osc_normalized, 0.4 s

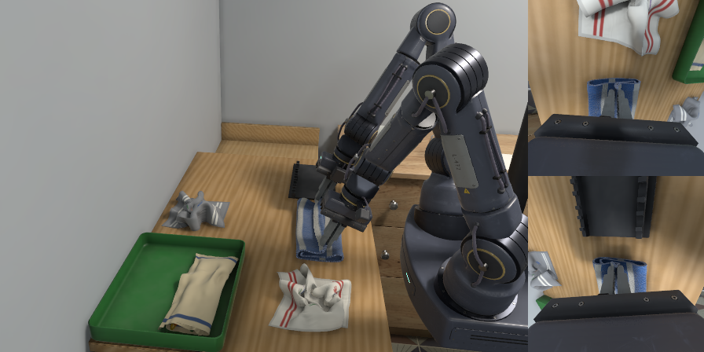R 391 -199 46, 40 3 -92, -92 -6 -40, 4. L 374 21 47, 39 2 -92, 92 4 39, 4. Base. Camera 418 987 706, 10 -88 -46, -99 -13 2

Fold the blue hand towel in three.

[-0.036, 0.003, -0.038, -0.001, -0.007, -0.002, 0.91, -0.029, 0.001, -0.036, -0.002, -0.015, -0.001, 0.92, 0.000, 0.000, 0.000]
